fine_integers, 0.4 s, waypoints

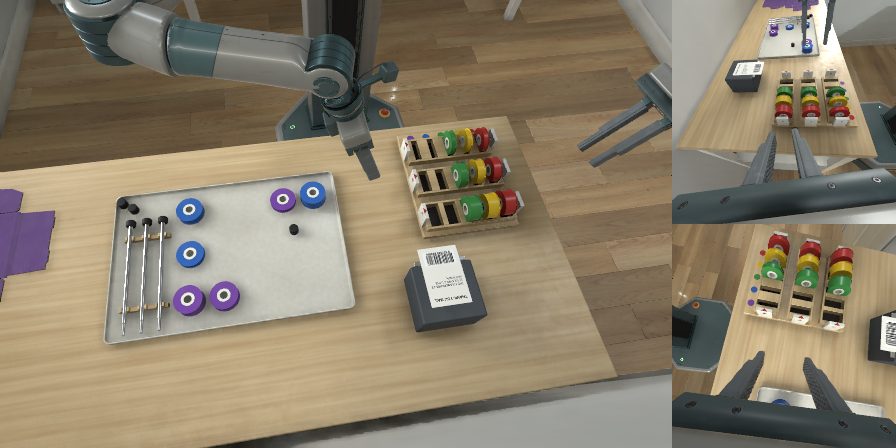R 574 -92 108, 3 32 -95, 100 -1 2, 69. L 682 314 167, 9 -66 -74, -99 -12 -1, 28. Base. Camera 1021 -266 786, -42 10 -90, 20 98 2
57354,-9238,10845,-20699,-20473,-3608,6910,68190,31425,16676,19177,-16986,7405,2801,0,0,0

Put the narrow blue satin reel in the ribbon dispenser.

61467,-25844,10794,-22725,-23210,1168,6910,68170,31399,16625,19177,-16991,7397,2801,-2,2,1
